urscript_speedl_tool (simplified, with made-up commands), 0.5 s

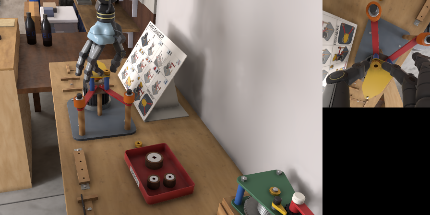R -159 526 1145, 1 100 0, -78 0 -62, 29, tips 0 -28 176, 30 95 176, 0 24 178, -30 94 176. Camera 1572, 4 51 86, 100 -7 0

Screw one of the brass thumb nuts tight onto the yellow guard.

speedl(in_tool([0.000, 0.000, 0.000, -0.01, 0.00, -1.77]), a=5)
rq_move(201)
set_thumb([0.000, 0.000, 0.000])
set_index([0.000, 0.051, -0.031])
set_middle([0.000, 0.002, 0.000])
set_ring([0.000, 0.053, -0.032])
